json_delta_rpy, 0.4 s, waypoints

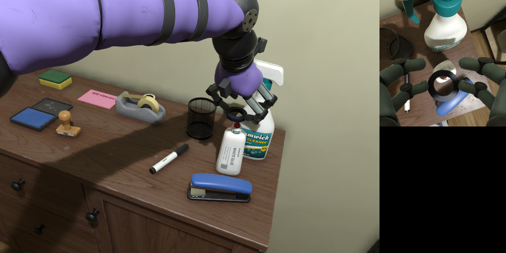R 653 -420 185, 42 -14 -90, -32 -95 0, 41, tips 18 -29 131, 18 28 131, -18 29 131, -18 -29 131. Camera 128 -469 518, 76 24 -61, 35 -93 7

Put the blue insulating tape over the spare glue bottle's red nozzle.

{"arm": {"position": {"x": 10.8, "y": -5.8, "z": -29.1}, "rotation": {"roll": -0.1, "pitch": -0.1, "yaw": -0.1}, "index": {"index_x": 0.0, "index_y": -0.4, "index_z": -0.4}, "middle": {"middle_x": 0.0, "middle_y": -5.2, "middle_z": -2.0}, "ring": {"ring_x": 0.0, "ring_y": 5.4, "ring_z": -2.5}}}
